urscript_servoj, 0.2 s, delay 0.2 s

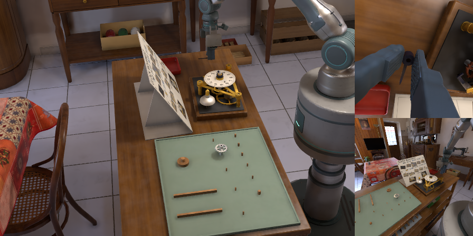R joints 36 44 91 6 50 -47, 517 -330 96, -2 12 -99, -12 99 12, 16. Torso joints 165. Base. Camera 555 1607 1242, 5 -79 -61, -100 -3 -5
servoj([0.6315, 0.7605, 1.5823, 0.1088, 0.8800, -0.8229])
rq_move(209)
set_torso([0.165])
set_base([0.000, 0.000, 0.0000])

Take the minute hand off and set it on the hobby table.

servoj([0.6715, 0.9047, 1.4785, 0.1023, 0.8350, -0.8615])
rq_move(255)
set_base([0.000, 0.000, 0.0001])
